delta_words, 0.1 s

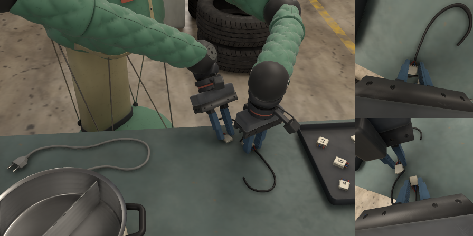R 125 683 749, 32 78 -54, -86 0 -51, 22. L 191 687 706, -3 100 6, -87 0 -50, 24. Camera 700, 0 64 76, 100 0 0

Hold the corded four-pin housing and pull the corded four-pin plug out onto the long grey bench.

R left 1 down 1 tipaway 0 close 22 L down 1 close 24
